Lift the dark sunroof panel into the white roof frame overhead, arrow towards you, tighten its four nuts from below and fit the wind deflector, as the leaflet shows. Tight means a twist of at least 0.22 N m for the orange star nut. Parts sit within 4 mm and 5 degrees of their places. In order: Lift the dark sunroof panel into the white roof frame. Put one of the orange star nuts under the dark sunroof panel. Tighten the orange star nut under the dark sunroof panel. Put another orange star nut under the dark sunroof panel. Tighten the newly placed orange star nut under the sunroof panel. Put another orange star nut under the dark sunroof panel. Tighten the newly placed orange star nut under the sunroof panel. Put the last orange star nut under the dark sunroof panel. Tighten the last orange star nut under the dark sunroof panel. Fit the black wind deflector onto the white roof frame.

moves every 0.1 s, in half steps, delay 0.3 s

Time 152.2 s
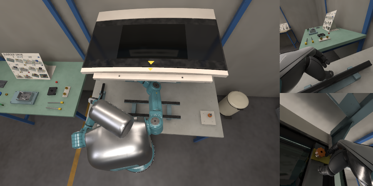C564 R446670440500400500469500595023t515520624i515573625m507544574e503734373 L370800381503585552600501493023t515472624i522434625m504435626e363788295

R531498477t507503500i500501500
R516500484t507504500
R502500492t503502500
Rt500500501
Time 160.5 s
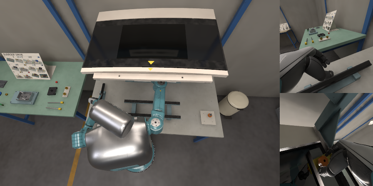C564 R453671443499400500415500553029t514516624i515576626m506543574e519725374 L370800382503585552600501493023t515472624i522434625m504435626e363788296

R502532499499498503500
R501546497
R498556492497498506500
R498560485494496513500
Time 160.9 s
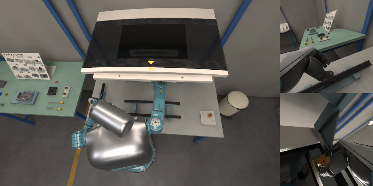C564 R453674442500400500415500553029t514516624i515576626m506543574e520727373 L370800382503585552600501493023t515472624i522434625m504435626e363788296

R497558476490492522500
R496554470487488529500
R497548467484488532500
R502546468485490534500e488544488
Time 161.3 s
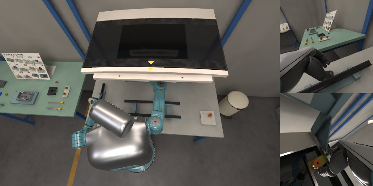C564 R453685440507400504414496550029t514516624i515576626m506543574e519736372 L370800382503585552600501493023t515472624i522434625m504435626e363788296

R508542470485492534500
R513542474483494533500
R520538479481496534500
R526538480481496534500
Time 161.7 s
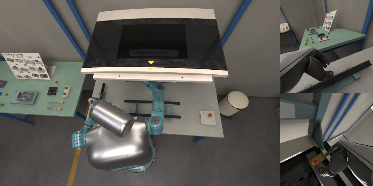C564 R454696434529406516413480545029t514516624i515577626m506543574e517746369 L370801382503585552600501493023t515472624i522434625m504435626e363788296

R529538483480498533500
R533538485480500533500
R537536488480500533500
R542536489480502533500
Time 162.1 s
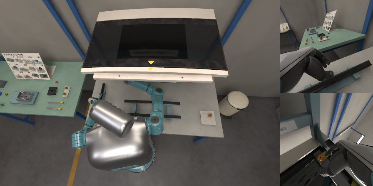C564 R459705430550419529418466546029t514516624i515577626m506543574e516755366 L370800382503585552600501493023t515472624i522434625m504435626e363788296

R546536491480504533500
R549536492480506533500
R552536493480506533500
R554538494480506533500e509520483
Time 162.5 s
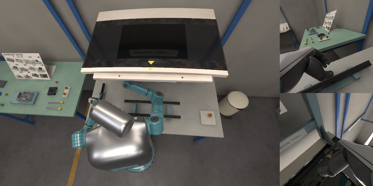C564 R468713428568438540428455552029t514516624i515577626m506543574e516762361 L370800382503585552600501493023t515472624i522434625m504435626e363788296

R559538493480506533500
R560536492480508533500
R563536493480510533500
R566534494482510532500
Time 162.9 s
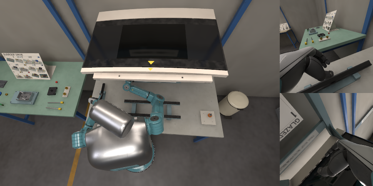C564 R480722426581462544442447562029t514516624i515577626m506543574e518767357 L370800382503585552600501493023t515472624i522434625m504435626e363788296

R572534492483510533500
R576532490483512533500
R578530491485514534500e522508487
R583526491487514533500
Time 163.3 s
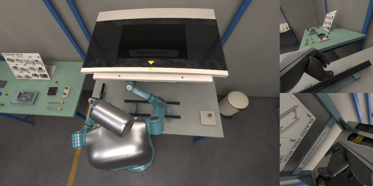C564 R494730425590488542459445573029t514516624i515577626m506543574e520772353 L370800382503585552600501493023t515472624i522434625m504435626e363788296

R586524489490516534500
R592520487490516534500
R594516486493518535500
R598512484497518534500
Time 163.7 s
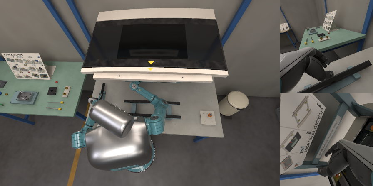C564 R511738422593515533480446581029t514516624i515577626m506543574e526773350 L370800382503585552600501493023t515472624i522434625m504435626e363788296

R602508484499520533500e537496488
R605502482500520532500e540494488
R606496479505520532500e538494489
R607496477508520533500e534494487
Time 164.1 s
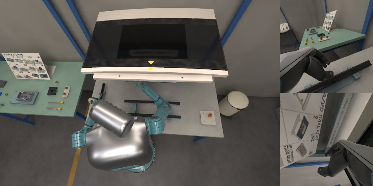C564 R531742418589539521504447584029t514516624i515577626m506543574e532774346 L370800382503585552600501493023t515472624i522434625m504435626e363788296

R609492476509522532500
R611490472511522531500
R610492470512520528500
R609490468515520529500
